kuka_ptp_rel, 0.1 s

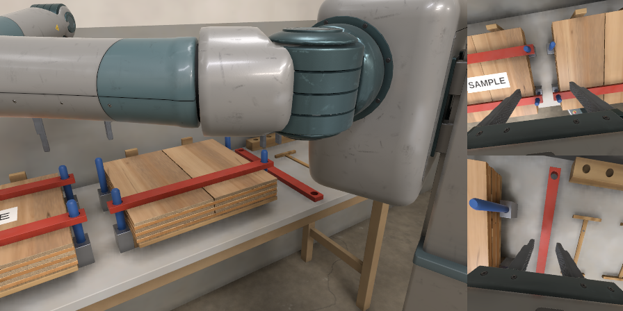R joints 77 66 -88 125 -100 85 -99, 474 -346 117, 0 0 -100, -37 -93 0, 57. L joints 92 39 -82 92 -88 99 31, 653 236 267, 0 0 -100, -37 -93 0, 128. Torso joints 680. Base. Camera -85 579 524, 57 -72 -39, -79 -61 -2

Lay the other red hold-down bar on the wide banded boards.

R: PTP_REL {A1 -2.11, A2 -0.77, A3 -0.88, A4 -0.85, A5 -2.37, A6 -1.53, A7 -0.03}
